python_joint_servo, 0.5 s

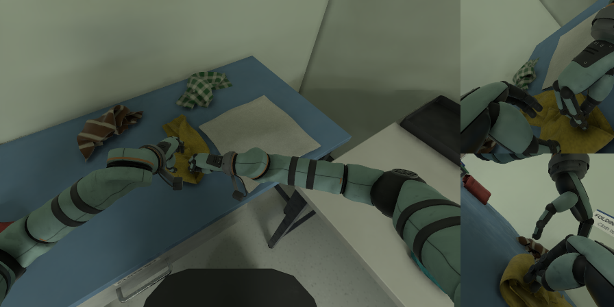R joints 55 29 -74 87 -49 7 99, 447 112 830, 15 60 -79, 19 76 62, 0, tips 11 48 99, 17 36 103, 4 32 101. L joints 28 42 -36 129 42 -96 78, 450 145 881, 18 -3 -98, -97 18 -18, 45, tips 13 -11 104, 17 -68 105, 4 -68 105. Torso joints 249. Base. Head 0 48. Camera 132 1 1364, 57 0 -82, 0 -100 0
right.servo_j([0.967, 0.506, -1.295, 1.517, -0.855, 0.120, 1.734])
right.gripper.move(0.000)
right.move_thumb(0.011, 0.048, 0.099)
right.move_index(0.017, 0.036, 0.103)
right.move_middle(0.004, 0.032, 0.101)
left.servo_j([0.481, 0.725, -0.626, 2.256, 0.736, -1.672, 1.359])
left.gripper.move(0.045)
left.move_thumb(0.013, -0.011, 0.104)
left.move_index(0.017, -0.068, 0.105)
left.move_middle(0.004, -0.068, 0.105)
torso.move(0.249)
base.move(0.000, 0.000, 0.000)
head.move(0.000, 0.839)

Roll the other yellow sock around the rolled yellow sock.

right.move_thumb(0.017, 0.066, 0.088)
right.move_index(0.014, 0.019, 0.092)
right.move_middle(0.004, 0.027, 0.098)
left.servo_j([0.461, 0.725, -0.638, 2.264, 0.680, -1.642, 1.355])
